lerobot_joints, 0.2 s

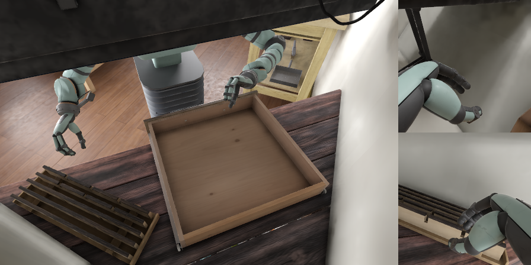R joints 5 45 16 131 42 -80 93, 495 -402 923, 59 21 -78, 67 -67 32, 25, tips 13 20 105, 18 58 106, 3 58 105. L joints 41 56 -35 116 104 6 -54, 551 85 1007, 67 -63 -40, -15 40 -90, 34, tips 13 -18 104, 18 -63 105, 4 -66 105. Torso joints 189. Base. Camera 997 -155 1452, -62 19 -76, 33 94 -3
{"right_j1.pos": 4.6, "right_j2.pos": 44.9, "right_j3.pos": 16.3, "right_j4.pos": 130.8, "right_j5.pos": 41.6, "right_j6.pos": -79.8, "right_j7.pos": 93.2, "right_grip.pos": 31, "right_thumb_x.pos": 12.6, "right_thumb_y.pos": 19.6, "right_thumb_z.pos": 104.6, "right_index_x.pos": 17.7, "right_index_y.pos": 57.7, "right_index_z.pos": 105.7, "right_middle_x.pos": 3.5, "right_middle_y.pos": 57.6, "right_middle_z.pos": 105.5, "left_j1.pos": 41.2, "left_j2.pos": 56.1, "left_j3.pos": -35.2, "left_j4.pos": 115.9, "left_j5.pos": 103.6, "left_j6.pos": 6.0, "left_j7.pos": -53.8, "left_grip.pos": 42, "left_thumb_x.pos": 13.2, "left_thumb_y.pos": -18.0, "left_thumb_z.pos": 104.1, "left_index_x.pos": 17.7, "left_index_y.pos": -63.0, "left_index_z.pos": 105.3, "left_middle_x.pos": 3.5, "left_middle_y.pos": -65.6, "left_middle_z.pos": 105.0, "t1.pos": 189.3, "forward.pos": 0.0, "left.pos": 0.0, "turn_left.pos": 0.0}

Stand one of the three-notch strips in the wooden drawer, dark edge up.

{"right_j1.pos": 14.4, "right_j2.pos": 48.2, "right_j3.pos": 10.0, "right_j4.pos": 127.4, "right_j5.pos": 46.2, "right_j6.pos": -94.9, "right_j7.pos": 97.1, "right_grip.pos": 23, "right_thumb_x.pos": 12.7, "right_thumb_y.pos": 23.6, "right_thumb_z.pos": 104.6, "right_index_x.pos": 17.7, "right_index_y.pos": 53.0, "right_index_z.pos": 105.7, "right_middle_x.pos": 3.5, "right_middle_y.pos": 53.7, "right_middle_z.pos": 105.4, "left_j1.pos": 43.6, "left_j2.pos": 48.7, "left_j3.pos": -27.1, "left_j4.pos": 106.1, "left_j5.pos": 112.7, "left_j6.pos": -15.4, "left_j7.pos": -52.1, "left_grip.pos": 34, "left_thumb_x.pos": 13.1, "left_thumb_y.pos": -19.2, "left_thumb_z.pos": 103.7, "left_index_x.pos": 17.7, "left_index_y.pos": -60.9, "left_index_z.pos": 104.9, "left_middle_x.pos": 3.5, "left_middle_y.pos": -64.4, "left_middle_z.pos": 104.8, "t1.pos": 189.1, "forward.pos": -0.1, "left.pos": 0.1, "turn_left.pos": 0.0}
